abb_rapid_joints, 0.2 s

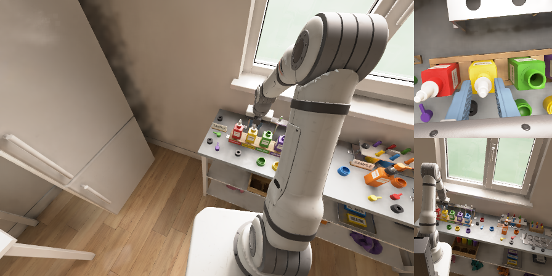R joints 0 28 114 -5 29 19, 575 -13 144, 16 -5 -99, -25 -97 0, 30. Torso joints 526. Base. Camera -2 159 750, 61 7 -79, 12 -99 0
MoveAbsJ [0.3,27.8,114.1,-5.3,28.7,18.8], vmax, fine, tool0;
g_MoveTo 29.6;
Set_torso [525.8];
Set_base [0.0,0.0,0.0];

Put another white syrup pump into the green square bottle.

MoveAbsJ [0.3,27.8,114.1,-5.3,28.9,18.8], vmax, fine, tool0;
g_MoveTo 30.8;
Set_base [-0.1,0.0,0.0];
